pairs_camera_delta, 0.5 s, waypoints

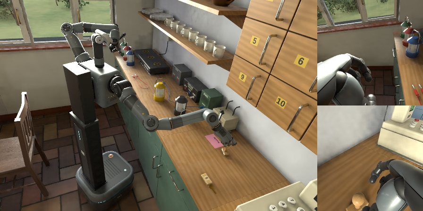R 420 225 1280, 24 57 78, 58 56 -59, 29, tips 17 15 108, 27 78 109, 6 44 75, -13 40 67. L -351 -459 1779, 25 62 74, 74 37 -56, 13, tips 17 -26 107, 26 -67 109, 6 -44 75, -13 -40 67. Base. Camera 1892, 7 -82 -57

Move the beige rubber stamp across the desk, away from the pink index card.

R: position x=+4 y=+10 z=-10 rotation rx=-0.1 ry=+0.9 rz=+0.3 grip=+1 thumb thumb_x=+0 thumb_y=+0 thumb_z=+0 index index_x=+0 index_y=-1 index_z=+0 middle middle_x=+0 middle_y=+0 middle_z=+0 ring ring_x=+0 ring_y=+0 ring_z=+0 | L: position x=+0 y=+0 z=+0 grip=+1 thumb thumb_x=+0 thumb_y=+1 thumb_z=+1 index index_x=+0 index_y=-1 index_z=+0 middle middle_x=+0 middle_y=+0 middle_z=+1 ring ring_x=+0 ring_y=-1 ring_z=+0 | base forward=+0 left=+0 turn_left=+0.0
